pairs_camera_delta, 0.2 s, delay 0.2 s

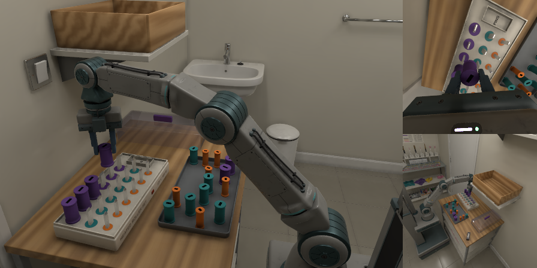R -274 43 888, -1 89 46, 98 -9 18, 37. Base. Camera 1450, 1 -89 -46

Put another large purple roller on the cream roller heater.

position x=-22 y=+20 z=+11 rotation rx=+0.1 ry=-8.4 rz=-4.1 grip=-6
